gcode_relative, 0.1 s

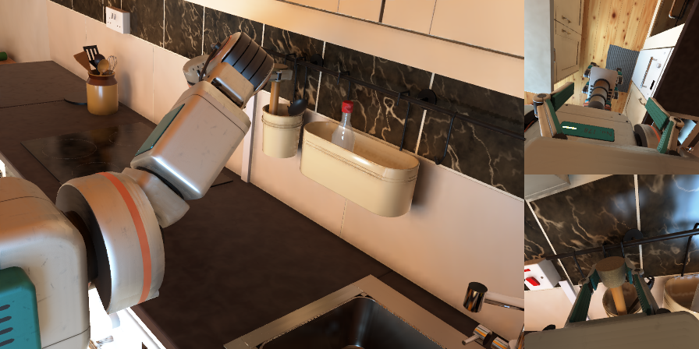R 471 -953 426, 11 -99 -9, -99 -11 0, 51. L 339 -49 450, 0 0 -100, 0 -100 0, 144. Camera -613 28 784, 68 -60 -41, -63 -77 9

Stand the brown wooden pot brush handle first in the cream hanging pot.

T1 G91 G1 X-0.3 Y-0.4 Z-12.7 A0.0 B0.0 C0.0 S41.3
